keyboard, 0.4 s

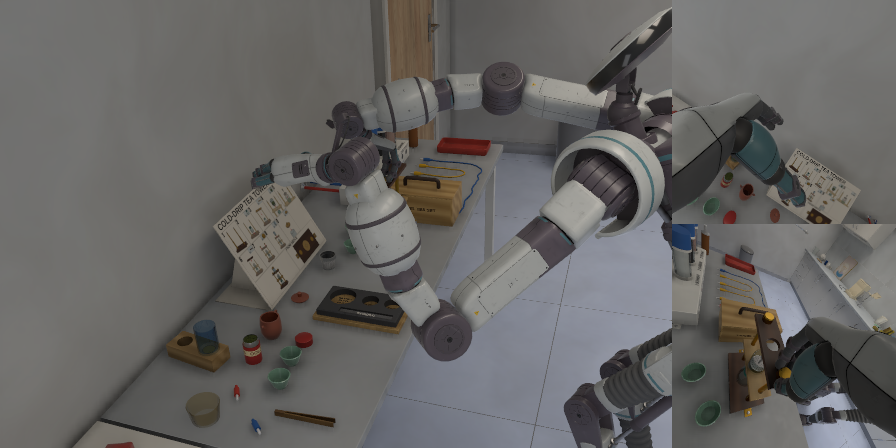R 62 913 2001, 0 100 0, 84 0 54, 18, tips 21 38 153, 34 74 154, 9 79 155. L -169 671 1535, -20 49 85, 97 1 23, 119, tips 21 14 152, 30 -130 154, 6 -130 154. Base. Camera 1189, -4 47 88, 100 8 0

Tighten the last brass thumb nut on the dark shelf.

R> d1 r2 q7 thumb -1 -10 3 index 1 2 1 middle 0 8 3
